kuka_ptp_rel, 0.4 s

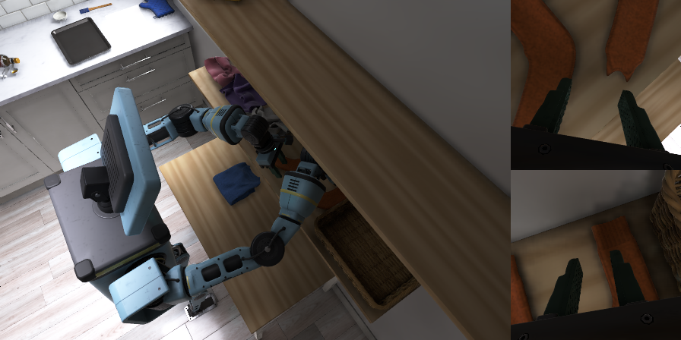R joints 104 18 -74 52 57 -85 37, 700 -230 1219, 54 -18 -82, -16 -98 12, 31. L joints 101 1 -67 67 78 -86 11, 542 -92 1220, 28 -37 -89, -80 -60 -1, 51. Torso joints 517. Base. Camera 158 -553 2236, 26 43 -87, 85 -53 -1

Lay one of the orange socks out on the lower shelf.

R: PTP_REL {A1 -1.63, A2 -2.77, A3 0.12, A4 -9.55, A5 -0.73, A6 5.53, A7 -5.13}
L: PTP_REL {A1 -1.63, A2 -7.58, A3 -0.37, A4 -10.23, A5 0.45, A6 3.25, A7 -11.36}
